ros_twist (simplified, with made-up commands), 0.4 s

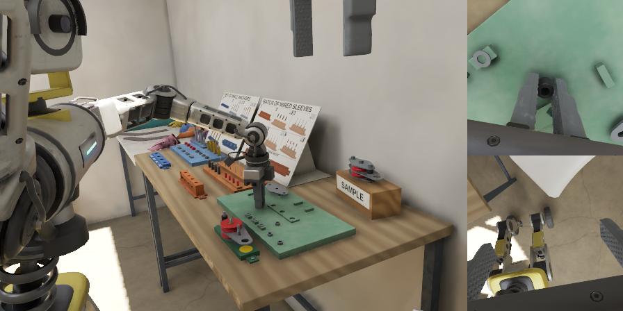R 398 -243 1310, 0 0 -100, 0 -100 0, 110. L 465 383 876, 0 1 -100, 55 83 0, 16. Base. Camera 246 -583 1308, 15 95 -27, 98 -18 -9

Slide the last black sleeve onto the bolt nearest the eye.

right_twist: {linear: {x: 0.000, y: 0.000, z: 0.000}, angular: {x: 0.00, y: 0.00, z: 0.00}}
right_gripper: {position: 0.110}
left_twist: {linear: {x: -0.074, y: -0.133, z: 0.061}, angular: {x: 0.00, y: 0.01, z: -0.59}}
left_gripper: {position: 0.000}
cmd_vel: {linear: {x: 0.000, y: 0.000}, angular: {z: 0.000}}
